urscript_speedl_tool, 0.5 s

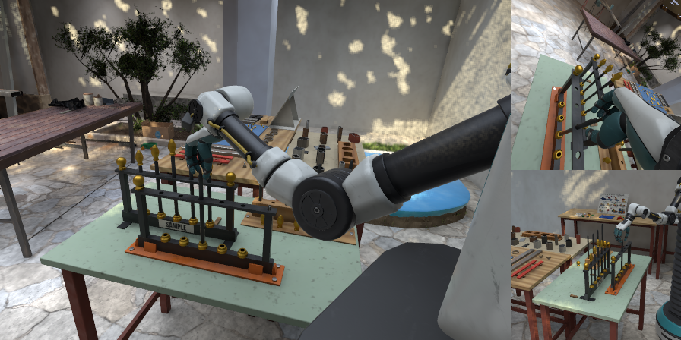R -133 297 709, -2 100 5, -71 -5 70, 31, tips 15 24 124, 21 70 125, 4 69 125, -12 66 122, -28 68 109. Base. Camera 585, 1 38 93, 100 -4 0

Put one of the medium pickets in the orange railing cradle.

speedl(in_tool([-0.097, -0.017, -0.148, 0.02, -0.02, 0.19]), a=5)
rq_move(167)
set_thumb([0.000, 0.000, 0.000])
set_index([0.000, 0.000, 0.000])
set_middle([0.000, 0.000, 0.000])
set_ring([0.000, 0.007, 0.000])
set_little([0.002, 0.008, 0.000])
set_base([0.000, 0.000, 0.000])
